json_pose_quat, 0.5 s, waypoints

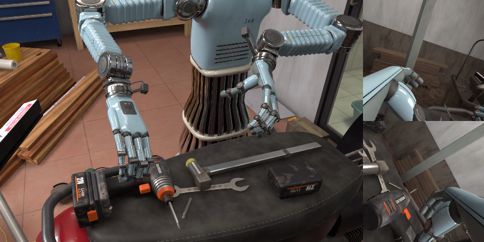R 553 -511 88, 6 -33 -94, 98 18 0, 80, tips 16 41 127, 25 137 127, 6 138 127, -11 139 122, -27 141 106. L 563 -239 187, -7 -84 -53, -100 6 4, 108, tips 16 -11 120, 25 -170 118, 7 -170 118, -11 -171 113, -28 -167 90. Camera 1140 -594 598, -78 29 -55, 35 94 0
{"right": {"position": [0.553, -0.511, 0.088], "rotation": [0.132, 0.632, 0.755, -0.110], "gripper": 0.080, "thumb": [0.016, 0.041, 0.127], "index": [0.025, 0.137, 0.127], "middle": [0.006, 0.138, 0.127], "ring": [-0.011, 0.139, 0.122], "little": [-0.027, 0.141, 0.106]}, "left": {"position": [0.563, -0.239, 0.187], "rotation": [0.362, 0.606, -0.631, 0.320], "gripper": 0.108, "thumb": [0.016, -0.011, 0.120], "index": [0.025, -0.170, 0.118], "middle": [0.007, -0.170, 0.118], "ring": [-0.011, -0.171, 0.113], "little": [-0.028, -0.167, 0.090]}}

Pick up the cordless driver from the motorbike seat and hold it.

{"right": {"position": [0.552, -0.511, 0.088], "rotation": [0.134, 0.633, 0.755, -0.108], "thumb": [0.016, 0.040, 0.127], "index": [0.025, 0.138, 0.127], "ring": [-0.011, 0.138, 0.122]}, "left": {"position": [0.563, -0.242, 0.182], "rotation": [0.374, 0.601, -0.624, 0.330], "thumb": [0.016, -0.010, 0.120], "middle": [0.007, -0.171, 0.118], "ring": [-0.011, -0.170, 0.113], "little": [-0.028, -0.167, 0.091]}}
